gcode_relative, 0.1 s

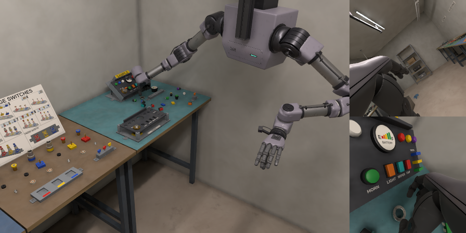R 148 -770 37, 0 1 -100, -81 -58 -1, 29, tips 15 16 109, 24 77 110, 5 43 74, -11 40 65, -27 38 59. L 379 374 228, 60 22 -77, -72 -26 -64, 96, tips 15 12 123, 26 -105 124, 5 -106 125, -16 -106 122, -40 -102 103. Base. Camera 1256 893 981, -56 -67 -49, -77 64 1

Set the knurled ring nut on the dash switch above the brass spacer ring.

T1 G91 G1 X0.0 Y0.0 Z0.0 A0.0 B0.0 C0.0 S29.4
